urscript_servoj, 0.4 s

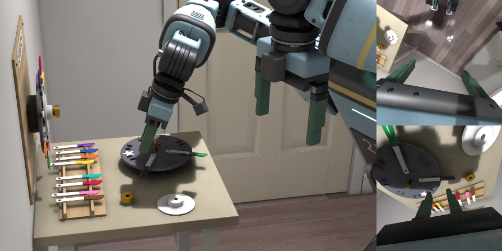R joints -9 112 44 122 82 -78 84, 488 -392 90, 30 -20 -93, 54 84 -1, 34. L joints 159 16 -87 80 -58 107 -111, 475 53 322, 0 0 -100, 0 100 0, 110. Torso joints 302. Base. Camera 1056 701 735, -47 -76 -44, -85 53 0
servoj([-0.1640, 1.9588, 0.7738, 2.1370, 1.4263, -1.3577, 1.4576]) # right
rq_move(177) # right
servoj([2.7730, 0.2780, -1.5262, 1.3902, -1.0102, 1.8657, -1.9300]) # left
rq_move(0) # left
set_torso([0.302])
set_base([0.000, 0.000, 0.0000])

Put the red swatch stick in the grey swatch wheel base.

servoj([-0.3494, 2.1537, 0.7794, 1.8133, 1.4053, -1.0726, 1.2105]) # right
set_base([0.000, 0.000, -0.0001])
